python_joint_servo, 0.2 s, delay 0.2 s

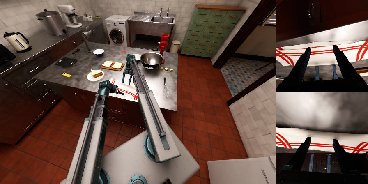R joints 15 143 144 21 -114 -136, 643 -251 36, -30 43 -85, -82 -57 0, 60. L joints -26 51 51 15 -65 -32, 567 -149 32, 28 -40 -87, 82 57 0, 60. Torso joints 651. Camera 28 -38 696, 54 -31 -78, -49 -87 0
right.servo_j([0.269, 0.143, 0.144, 0.373, -1.981, -2.371])
right.gripper.move(0.060)
left.servo_j([-0.462, 0.051, 0.051, 0.262, -1.128, -0.567])
left.gripper.move(0.060)
torso.move(0.651)

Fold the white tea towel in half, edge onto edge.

right.servo_j([0.252, 0.138, 0.139, 0.330, -1.906, -2.355])
left.servo_j([-0.468, 0.058, 0.058, 0.260, -1.145, -0.563])
